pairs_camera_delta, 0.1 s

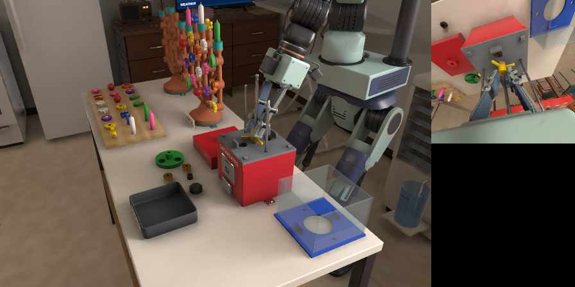R 97 -40 865, -38 87 30, 41 45 -80, 21. Base. Camera 578, -3 -86 -51

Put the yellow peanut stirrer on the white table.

position x=+0 y=-3 z=-2 grip=-11 | base forward=+0 left=+0 turn_left=+0.0
